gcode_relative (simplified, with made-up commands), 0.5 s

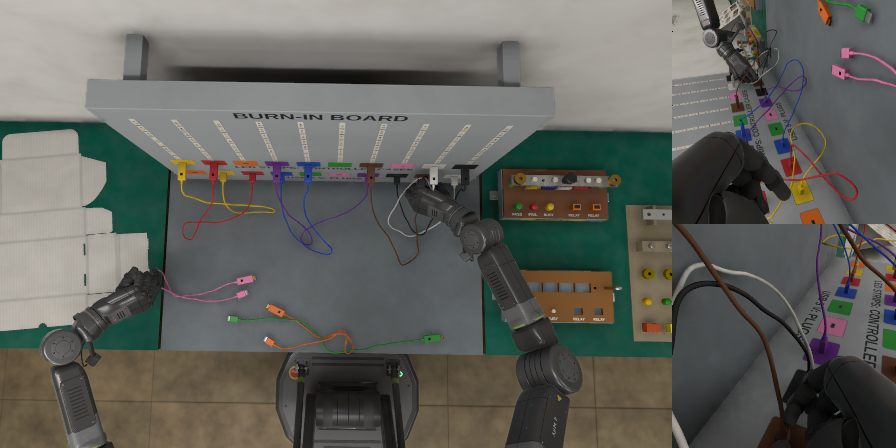R 645 -166 77, 81 -3 -58, -3 100 -9, 4, tips 17 33 107, 18 59 108, 7 45 63, -10 43 56, -22 42 51. L 411 482 163, 81 0 -59, 0 100 -1, 17, tips 15 -24 124, 15 -69 125, 6 -43 74, -10 -40 66, -21 -39 60. Base. Camera 384 61 1275, 13 -1 -99, 1 -100 1

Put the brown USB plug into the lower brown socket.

T1 G91 G1 X4.5 Y-0.3 Z0.9 A-0.8 B1.1 C0.4 S0.0
T1 M100 (thumb) 1.5 8.8 -6.1
T1 M100 (index) 2.0 -8.2 -6.0
T2 G91 G1 X-0.4 Y0.1 Z0.1 A0.0 B0.0 C0.0 S16.5
